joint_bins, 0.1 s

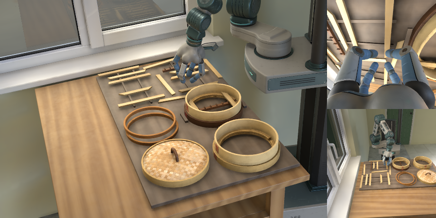R joints 57 -105 16 126 18 35 -18, 428 41 84, 22 -14 -97, 55 83 0, 33, tips 0 -26 157, 28 0 157, 0 26 157, -26 0 157. Torso joints 582. Base. Camera 622 1754 1045, -4 -84 -54, -99 11 -8

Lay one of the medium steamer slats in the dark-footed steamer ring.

128 128 128 128 128 128 128 57 128 128 128 128 128 128 128 128 128 128 128 128 128 128 128 128
